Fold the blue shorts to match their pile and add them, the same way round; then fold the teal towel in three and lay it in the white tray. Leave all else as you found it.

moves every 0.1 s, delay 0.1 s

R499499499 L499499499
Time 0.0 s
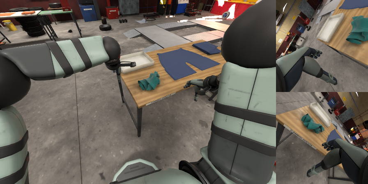C549 R576601338501600501477499597081t513490603i518589604m503590605r489590602e544512283 L474588356500600500522500402081t513510603i518411604m503411605r489410602e444524275 E487548

B500499500
B501496500
L500500498 B502492501
B504487502
B505483502
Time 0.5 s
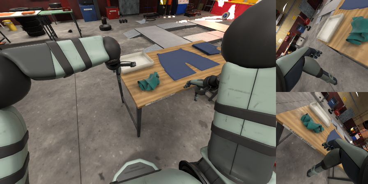C548 R576601338501600501477499597081t513490603i518589604m503590605r489590602e544512283 L474588356500600500522500402081t513510603i518411604m503411605r489410602e444524275 E487548

B506480502
R501500499 B506476503
B507472504
B508468504
B510464504
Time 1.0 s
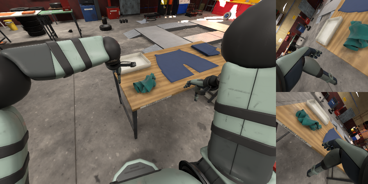C548 R576601338501600501477499597081t513490603i518589604m503590605r489590602e543512282 L474588356500600500522500402081t513510603i518411604m503411605r489410602e443524275 E487548

B511461505
B511459505
B512455505
B513452506
B514449507
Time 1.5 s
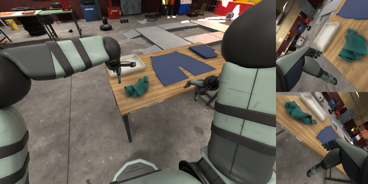C548 R576601338501600501477499597081t513490603i518589604m503590605r489590602e542512282 L474588356500600500522500402081t513510603i518411604m503411605r489410602e442524274 E487548

B515447507
B515444506
B516442507
B517439508
B517438508
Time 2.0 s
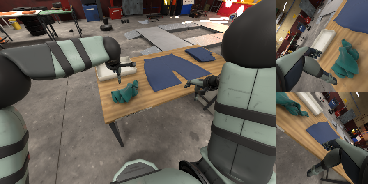C548 R576601338501600501477499597081t513490603i518589604m503590605r489590602e544512283 L474588356500600500522500402081t513510603i518411604m503411605r489410602e444524275 E487548

B517436507
B518435508
B518434508
B518434508
B518433508
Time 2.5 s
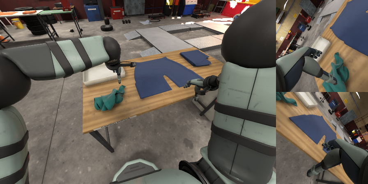C548 R576601338500600501477500597081t513490603i518589604m503590605r489590602e541512281 L474588356500600499522500402081t513510603i518411604m503411605r489410602e441524273 E487548

B519432509
B519432509
B519432508
B518433508
B518433508
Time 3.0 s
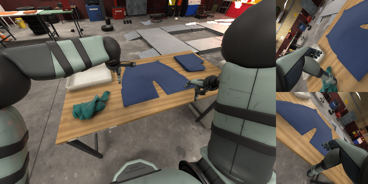C549 R576601338500600501477500597081t513490603i518589604m503590605r489590602e541512281 L474588356500600499522500402081t513510603i518411604m503411605r489410602e441524273 E487548

B518434508
B517436508
B517436508
B517439507
B517441507
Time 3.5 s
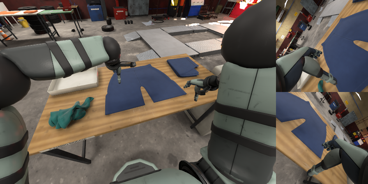C549 R576601338500600501477500597081t513490603i518589604m503590605r489590602e544512283 L474588356500600500522500402081t513510603i518411604m503411605r489410602e444524275 E487548

B516443507
B515444507
B514447507
B514450506
B513453506
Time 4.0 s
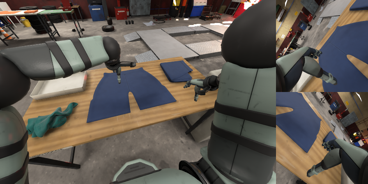C549 R575601338500600501477500597081t513490603i518589604m503590605r489590602e543512283 L474588356499600499522500402081t513510603i518411604m503411605r489410602e443524275 E487548

B512456505
B511459505
B510462505
B509466504
B508469504
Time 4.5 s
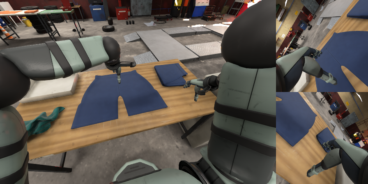C549 R575601337500600501477500597081t513490603i518589604m503590605r489590602e542512282 L474588356500600499522500402081t513510603i518411604m503411605r489410602e442524274 E487548

B508473503
B507477503
B505481502
B504484502
B503488502
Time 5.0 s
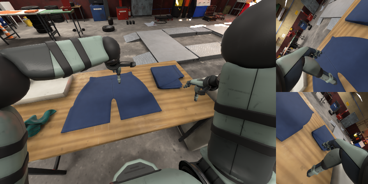C549 R575601337500600501477500597081t513490603i518589604m503590605r489590602e544512282 L474588355500600499522500402081t513510603i518411604m503411605r489410602e444524275 E487548

B502493501
hold
hold
hold
hold
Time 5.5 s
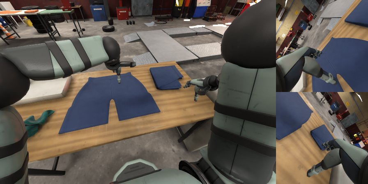C548 R576601338501600501477500597081t513490603i518589604m503590605r489590602e544512283 L474588356500600500522500402081t513510603i518411604m503411605r489410602e444524275 E487548

hold
hold
B504500493
B513499478
B524497461
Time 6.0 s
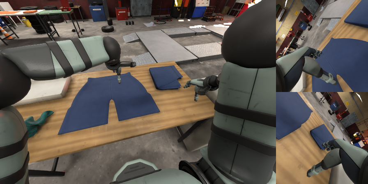C548 R576601338501600501477499597081t513490603i518589604m503590605r489590602e544512284 L474587356500600500522500402081t513510603i518411604m503411605r489410602e444525275 E487548

B532496448
B537495439
B539495435
B537495438
B532496446
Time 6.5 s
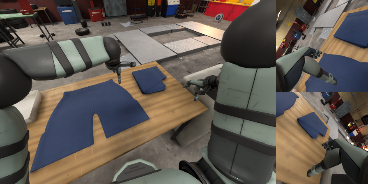C549 R576602337501600500477500597081t513490603i518589604m503590605r489590602e544512282 L474588355500600499522499402081t513510603i518411604m503411605r489410602e444524274 E487548

B524497460
B514498476
hold
L498498496
hold
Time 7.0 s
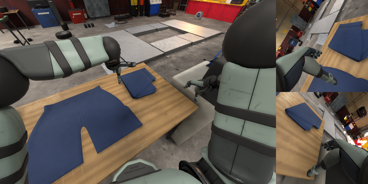C549 R576601337500600501477499597081t513490603i518589604m503590605r489590602e544512282 L474587355499600500522500402081t513510603i518411604m503411605r489410602e444524274 E487548

hold
hold
hold
hold
hold
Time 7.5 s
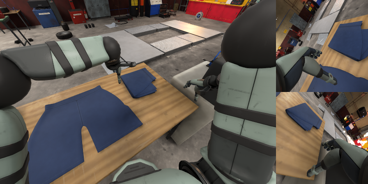C549 R576601338500600500477500597081t513490603i518589604m503590605r489590602e544512283 L474588356500600499522499402081t513510603i518411604m503411605r489410602e444524275 E487548

E501500
E514503
E542509
E575515
L499500499 E599520
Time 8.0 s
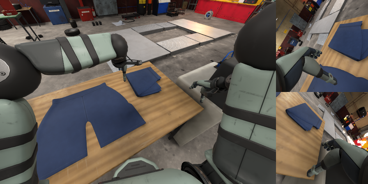C550 R591601326500600500492500600081t513490603i518589604m503590605r489590602e551512276 L493587359500600500507500400081t513510603i518411604m503411605r489410602e451524283 E495550

E604521
R499499499 E588518
E556511
hold
hold
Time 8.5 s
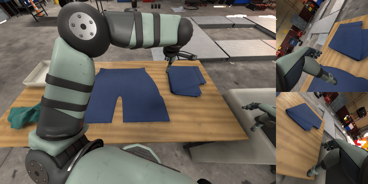C555 R622599282501600500533500594081t513490603i518589604m503590605r489590602e566510253 L547585352499600500466500406081t513510603i518411604m503411605r489410602e478522300 E520555

hold
hold
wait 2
R496499500500498500500t500502501i500498501m500498500r500498500 L497500501500501500500t500499501i500502501m500502500r500502500
R492499501500496500500t500505501i500495501m500495500r500495500 L496500502500502501500t500495501i500505501m500505500r500505500
R488499501500494500500t500508501i500492501m500492500r500492500 L494501505501504501500t500492501i500508501m500508500r500508500
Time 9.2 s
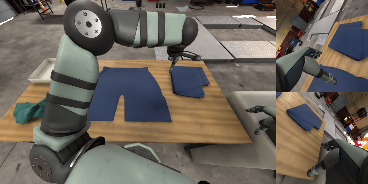C555 R621599282500600500530500595080t513493604i518585605m503586605r490586602e566510252 L547586352498600500463499407080t513507604i518415605m503414605r490414602e478522301 E520555

R484499502500492500500t500507500i500491500m500490500r500490500 L492501508501505501500t500492501i500509500m500510500r500510500
R479500504500489500500t500505500i500496500m500495500r500495500 L490503511501507502500t500494500i500504500m500505500r500505500
R475501505500486500500t500505500i500496500m500495500r500495500 L489504512502509503500t500495500i500504500m500505500r500505500
R474501504500485500500t500505501m500499500 L489505514502510503500t500499500i500501500m500501500r500503500
R473502504501484500500t500516501i500491501m500495500 L488506515502510503500t500491501i500507500m500504500r500503500
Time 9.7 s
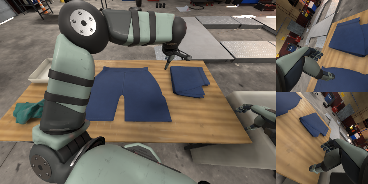C555 R611600284501600500510500600063t513501605i518577605m503578605r490577602e564509251 L542588359494600503450500413064t513499605i518423605m503422605r490423602e473523304 E520555

R472503505500484500500t500501500i500499500m500498500 L487507515502510503500t500498500i500501500m500501500r500501500
R473503505500484500500t500506500i500497500m500497500 L488508514502511503500t500495500i500502500m500502500
R473504505500484500500t500494499i500503499m500501500 L488508515502511503500t500502499i500499500
R473505505500484501500m500501500 L488508515503510503500i500499500
R474506505500483501500e497505509 L488509515503510502500
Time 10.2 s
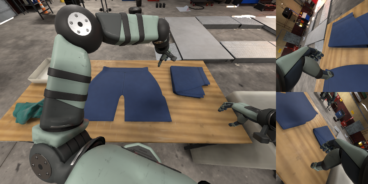C555 R596602287500600500479500598058t513505605i518575605m503576605r490577602e561509252 L536592368490599509434500425058t513496604i518425605m503424605r490424602e468526308 E520555

R474506504500483500500e496505510 L489510514502510502500
R474506504500484500500e496505509 L488511515503510503500
R474506505500484500500m500499500 L488511514503510502500
R474508505500484500500 L488512514503510502500
R475508505500484501500 L489512514503510502500
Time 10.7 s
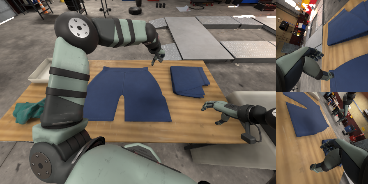C555 R581607290500600500447500585060t513503604i518576605m503576605r490577602e559512257 L530599377488598517420500441060t513497604i518424605m503424605r490424602e463530312 E520555

R475508504500484501500e501504506 L489512515503511502500
R476508504500484500500e502501502 L489513515503511502500
R476508504501484500500 L490512514504510502500
R476509505501484500500 L489513514504510502500
R476510505500484500500e499507509 L489513514503510501500
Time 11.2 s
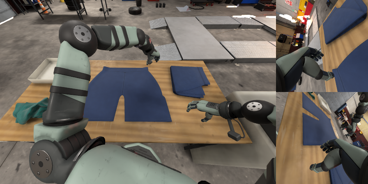C555 R569612293500600501426500567060t513503604i518576605m503575605r490577602e557514260 L525606385488596525410500456060t513497604i518424605m503424605r490424602e460536317 E520555

R476510505500484500500e502505505 L489515514503510501500
R477509504500484500500e501506507 L490514514504510501500
R477509504500484500500e500506508 L490514514504510501500
R477510504500484501500e503506508 L490516514503511502500
R477512504500484501500e506507507 L489518514503511502500
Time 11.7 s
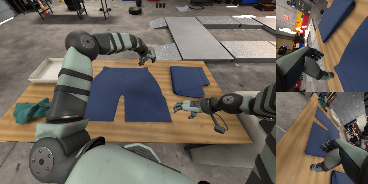C555 R556617296500600500409500541060t513503604i518576605m503575605r490577602e558516263 L519615394491594532403500475060t513497604i518424605m503424605r490424602e458544321 E520555

R478514505500484500500e506509509 L491519514504510501500
R479516505500484500500e506511512 L490520514504509501500
R480516504501485500500e505512513 L490520513503509501500
R481516503501486500500e502514514 L492520512503509501500
R484515503500488500500e503513512 L493517510503508500500
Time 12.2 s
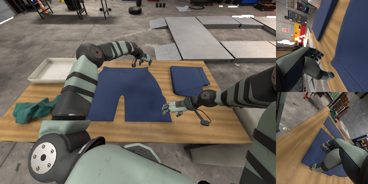C555 R545626299500600500401500513060t513503604i518576605m503575605r490577602e559522269 L515626402496592539400499493060t513497604i518424605m503424605r490424602e459556325 E520555

R488512502500490500500e506511509 L495513508503506500500
R491508501501493501500 L496508505502504500500
R495504500500496500500 L498505502501503500500
R497502499500498500500
hold
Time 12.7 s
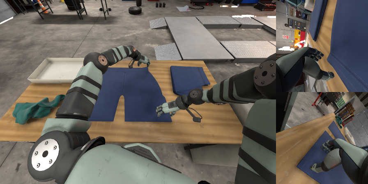C555 R540630300500600500400500501060t513503604i518576605m503575605r490577602e560525272 L513631405499591542400499500060t513497604i518424605m503424605r490424602e459563326 E520555

hold
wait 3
R501499498 L500498497
hold
R501499498
hold
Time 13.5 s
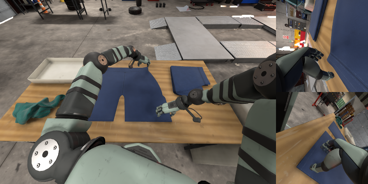C555 R540630300500600500400500501060t513503604i518576605m503575605r490577602e560525272 L513630405499591542400499500060t513497604i518424605m504424605r490424602e459563326 E520555

hold
R500501499 L500501498
R500503499 L500503498
R500506499 L500505498500501499500
R501508499 L500507498
R501509500 L500508498501501499500
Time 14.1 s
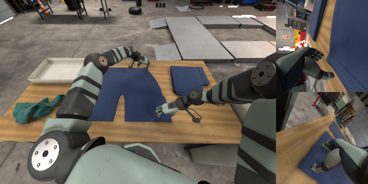C555 R540632300500600500400500501060t513503604i518576605m503575605r490577602e560527273 L513632405500591542400500501060t513497604i518424605m503424605r490424602e459565326 E520555

R500508500 L500508498
R500508499 L500508498500500499500
R501509498 L500507499500500498500
R501509499 L500508498500501498500
R501508500 L500508498
